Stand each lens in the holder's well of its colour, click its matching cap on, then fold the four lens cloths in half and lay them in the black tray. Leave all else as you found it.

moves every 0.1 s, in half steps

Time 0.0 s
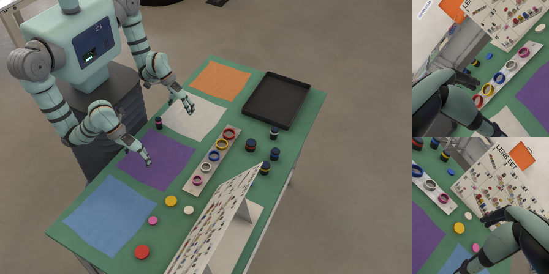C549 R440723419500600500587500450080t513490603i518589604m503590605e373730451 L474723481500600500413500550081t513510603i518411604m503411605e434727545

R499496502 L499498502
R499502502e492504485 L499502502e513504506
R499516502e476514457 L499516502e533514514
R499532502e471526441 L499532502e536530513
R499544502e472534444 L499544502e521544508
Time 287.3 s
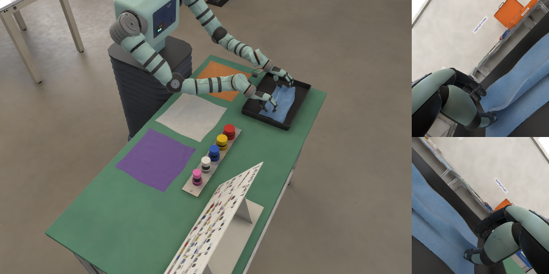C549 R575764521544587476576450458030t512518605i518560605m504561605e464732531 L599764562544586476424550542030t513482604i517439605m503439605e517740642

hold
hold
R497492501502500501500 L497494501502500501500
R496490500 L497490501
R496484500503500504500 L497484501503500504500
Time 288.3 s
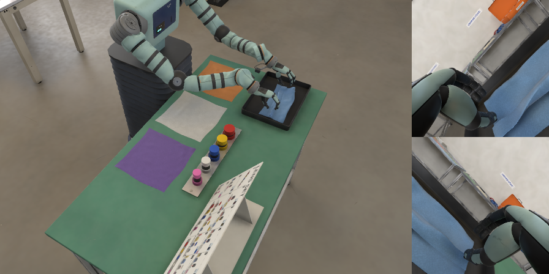C549 R577758520536591481580460456030t512518605i518561605m504561605e467728531 L601759562536591481420541544030t513482604i517439605m503439605e520737640

R510490494505500509500 L511488492503500508500
R504490495 L506490496502500505500
R501492498
R497494501500500500500 L498494499
R497496501
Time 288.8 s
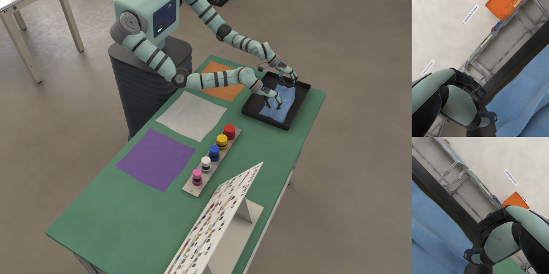C549 R578757519533593482581463455030t512518605i518561605m504561605e470725531 L602757561533593482419538545030t513482604i517439605m503439605e523734637

hold
L497498501
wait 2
Lt503498501i500497500
Lt523488499i501483500m500489503
Lt540470488i503463493m500467502
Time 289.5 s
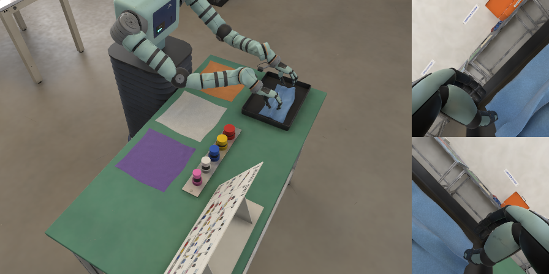C549 R578757519533593482581463455030t512518605i518561605m504561605e470724531 L602758561533593482419538545031t518480605i518435605m503437606e523734637

Lt541454474i504450482m500450494
Lt521446463i504459480m500448482
Lt499454465i502478486
Li501491492
Lt493490492i499500500m500495496
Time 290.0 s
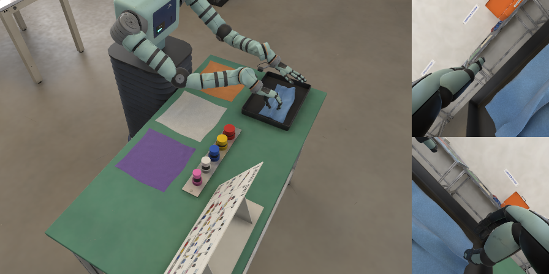C549 R578757519533593482581463455030t512518605i518561605m504561605e470724531 L602758561533593482419538545024t554417564i522384587m503377592e523734637

Lt495504504i495518513m500517510
Lt494517511i492546522m500557513
Lt485529511i494566518m501582487
Lt475537503i497560507m502569465
Lt474533495m502536462
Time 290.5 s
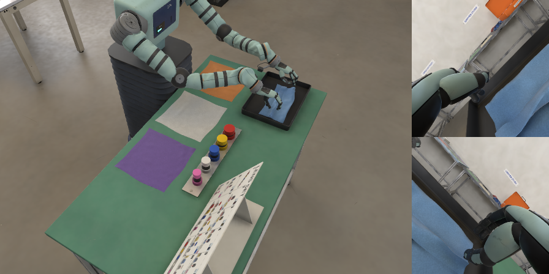C549 R578757519533593482581463455030t512518605i518561605m504561605e470724531 L602758561533593482419538545000t537439574i514442608m504455587e523734637

Lt481523494i501516497m501509479
Lt491511497i500504499m500502492
Lt497503498i500504499m500500495
Rt504502500i500504500 Lt499501499i500502499
Rt523512498i501519499m500511503 Lt499501499i500502499
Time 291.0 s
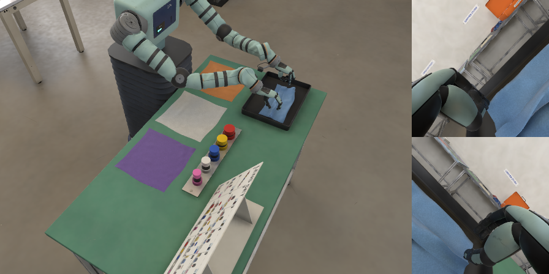C549 R578757519533593482581463455030t513518605i518561605m504561605e470724531 L602758561533593482419538545000t520461568i514459605m505463563e523734637

Rt540530488i502539493m499534501 Lt499501499
Rt541546474i504547484m500550493 Lt499501500i500499500
Rt521554463i503538481m500552482 Li500499500
Rt499546465i502522485 Lt499500500i500499500
Rt488529479i501511491
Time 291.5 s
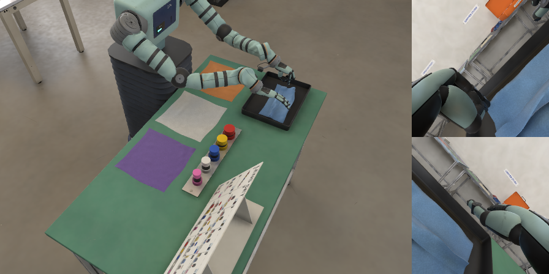C549 R578757519533593482581463455030t559574572i522613589m503619595e470724531 L602758561533593482419538545000t518463568i515462604m505463563e523734637

Rt494510492i499501499m500504497 Li500499500
Rt495496504i495482514m500483510 Li500499500
Rt493482510i492454523m500443512
Rt484470510i494434517m501418485 Li499498501
Rt475461502i497440507m502432463
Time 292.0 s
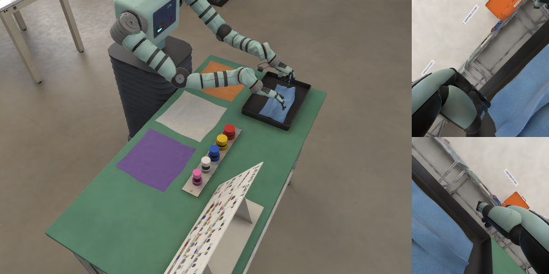C549 R578757519533593482581463455000t543571573i514579607m503571603e470724531 L602758561533593482419538545000t518463568i515462604m505463563e523734637

Rt476469495m502465460 Li500499501
Rt483478494 Li500499500
Rt492490497i500497499m500499493 Li500499500
Ri500497499m500500497
R497498501t498498499 Li500501500
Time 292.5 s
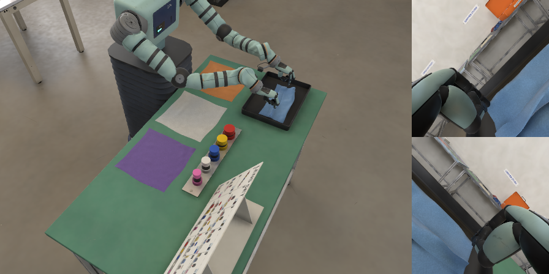C549 R578757519533593482581463455000t520539569i514542605m505537563e470724531 L602758561533593482419538545000t518463568i515460604m505463563e523734637

R499500502t498499499 L498500499
R503506504t498499499 L501506494i500501500
R505512503 L503512490i500499500
R507514503 L503516490
R507516503 L503516490
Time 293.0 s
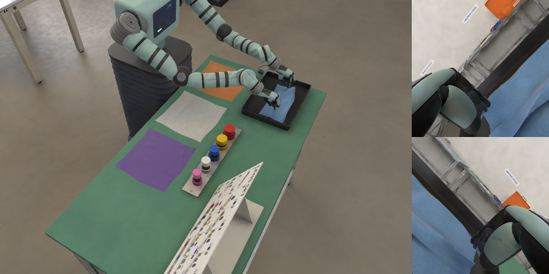C549 R580761520533593482581463455000t518537568i514540604m505537562e472723533 L603761559533593482419538545000t518463567i515461604m505463563e523732635

R503516504i500501500 L501514494
R500516504 L499514497i500499500
R496514503 L496514500
R495510502 L495512502502500501500i500499500
R492508503502500501500i500501500 L492510503i500499500
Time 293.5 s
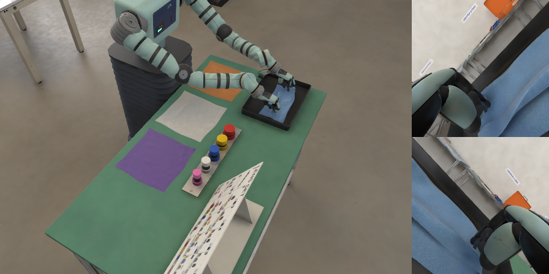C549 R581766520533593482581463455000t518537567i515539604m505537562e473722535 L603766558533593482419537545000t518463568i515462604m505463563e523732634

R488504505503500504500 L488504505501500503500
R485500508502500505500i500501500 L485500508502500505500i500499500
R482496509502500505500i500501500 L484498510504500506500
R480494508504500506500 L484496510504500506500i499500500e503502508
R482496509504500506500i499503501 L484496510504500506500e505500512
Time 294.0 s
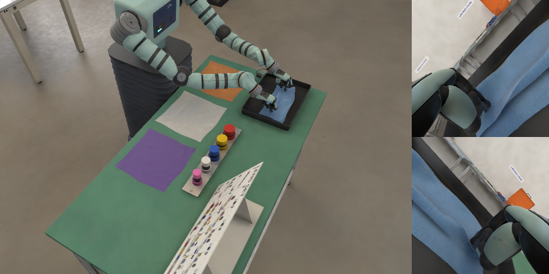C549 R577767522528595484583468454000t518537567i515538604m505537562e471725534 L600767560528595484417533545000t518463568i515463604m505463563e522734635

R482498509504500506500 L482496509505500504500i500499501e505500512
R484494510505500504500 L484496510504500506500i500498501e506498510
R482496509505500504500 L484496510504500506500i500498501e503500508
R482496509504500506500 L482496509504500506500e500502504
R484496510502500505500 L482496509502500505500
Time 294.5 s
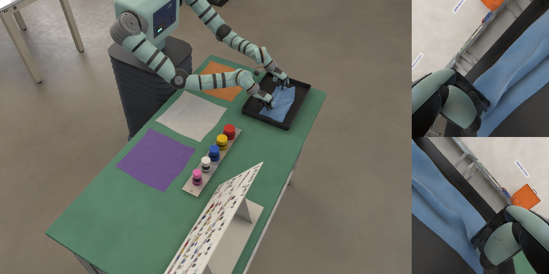C549 R573767524524596488584473453000t518537567i515539604m505537562e468728534 L596767562524596487416527546000t518463568i515460604m505463563e522735639

R484496510502500505500 L485496508502500505500
R486496506502500505500 L488496507503500504500
R491496505503500504500 L491496505503500504500
R494496504 L494498504
hold
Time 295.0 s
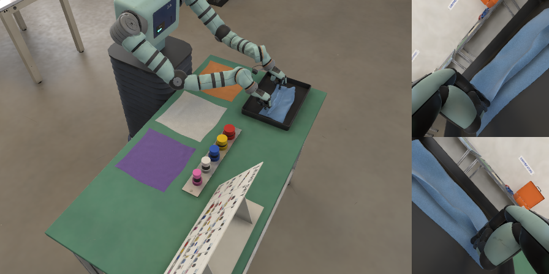C549 R570767526520597490585478453000t518537567i515539604m505537562e467730534 L593767564520597489415522547000t518463568i515460605m505463563e521736640

L497496501
hold
hold
R497494501 L497492501
R497490501e503492493 L496488500
R495484502 L495484502
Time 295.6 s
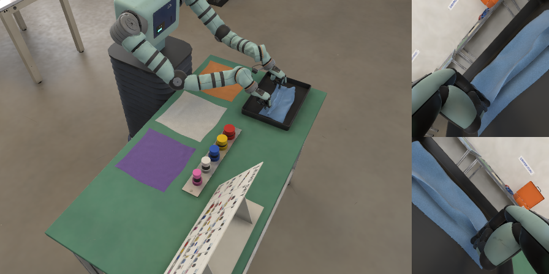C549 R570766526520597489585478453000t518537567i515539604m505537562e467730533 L593766564520597489415522547000t518463568i515460605m505463563e521736640

R495476502 L495478502
R496470500501500503500 L497472501502500501500
R499466497 L500466500501500503500
R504462497503500504500 L504462497502500505500
R506460496504500506500 L506458496504500506500
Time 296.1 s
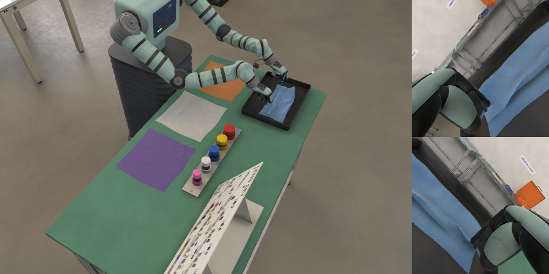C549 R571757526517598491586481453000t518537567i515539604m505537562e468728532 L593758563517598491414519547000t518463568i515460605m505463563e523734638

R509460495505500507500 L507458495505500507500
R507462495504500506500 L507462495505500507500
R504470495502500505500 L506470496
R503478499 L504480497501500503500
L500488500
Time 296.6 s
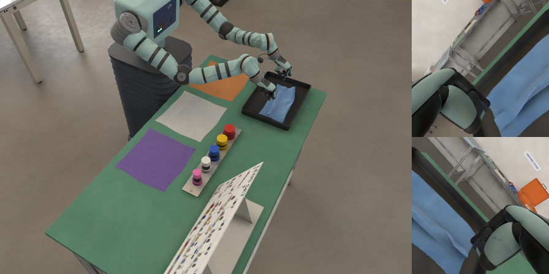C549 R573750525512599493587486452000t518537567i515539604m505537562e473722533 L595751562512599493413514548000t518463568i515460605m505463563e526729634

R497494501500500500500
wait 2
Lt501498501i499495501m500500501
Lt511489506i498473504m500500512
Lt522476507i501445497m498476538
Lt527466502i504429481m498432537
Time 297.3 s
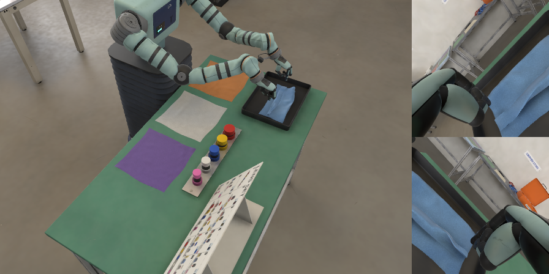C549 R573750525512599493587486452000t518537567i515539604m505537562e473722533 L595751562512599493413514548000t527454574i513438608m505463577e526729634

Lt521462492i507444475m499414515
Lt511469485i508469480m501430491
Lt501481488i505488489
Li503497497
Lt498497498i500512507m500506503
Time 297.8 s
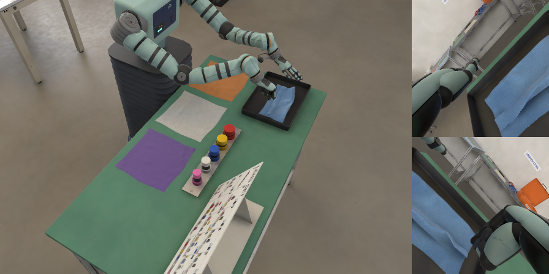C549 R573750525512599493587486452000t518537567i515539604m505537562e473722533 L595751562512599493413514548022t548414563i521384587m504376591e526729634

Lt503502501i498532508m500527511
Lt504504503i498542503m500543506
Lt503504504i499534495m500543498
Lt505504502m500527494
Lt504503501i500506497
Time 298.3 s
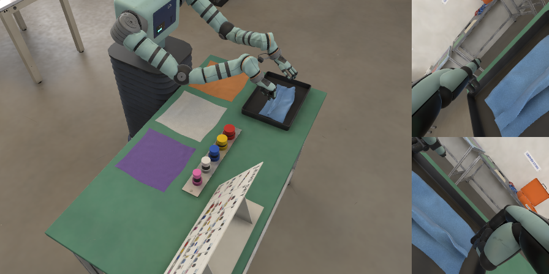C549 R573750525512599493587486452000t518537567i515539604m505537562e473722533 L595751562512599493413514548000t551417566i520429591m504424595e526729634

Lt503502501i500503498m500505498
hold
Rt501502501i499504501m500500501
Rt511511506i497527504m499499513 Li500501499
Rt522524507i499554497m498524538
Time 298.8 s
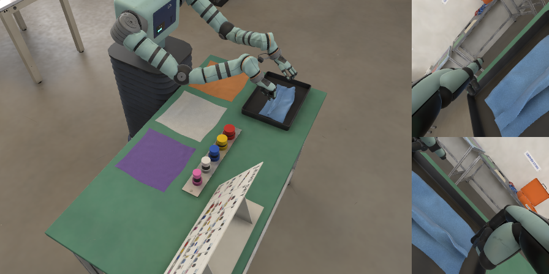C549 R573750525512599493587486452000t520539569i514544606m505536565e473722533 L595751562512599493413514548000t555419567i520432589m504429593e526729634

Rt527534502i504571482m498568538
Rt521538492i509559474m499586515
Rt511531485i506536476m500570491
Rt500519488i506513488
Rt496509494i503501499m501509493
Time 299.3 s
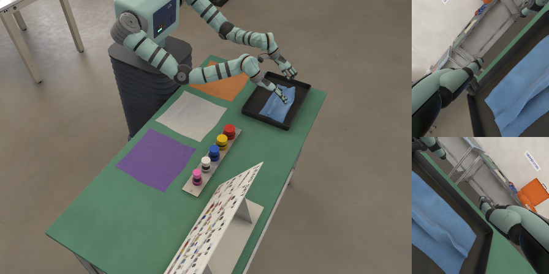C549 R573750525512599493587486452023t550584564i519617586m503622592e473722533 L595751562512599493413514548000t554419567i520432588m504429593e526729634

Rt498503498i502487508m500494504
Rt504498501i499467509m500473510
Rt505495503i498458503m500457506
Rt505495504i498466495m500457498
Rt504495503
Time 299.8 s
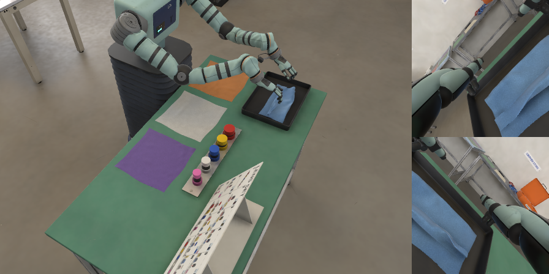C549 R573750525512599493587486452000t551583565i519576593m504584599e473722533 L595751562512599493413514548000t554419567i520432588m504429593e526729634

Ri500494497
Ri500496498m500495497
hold
hold
hold
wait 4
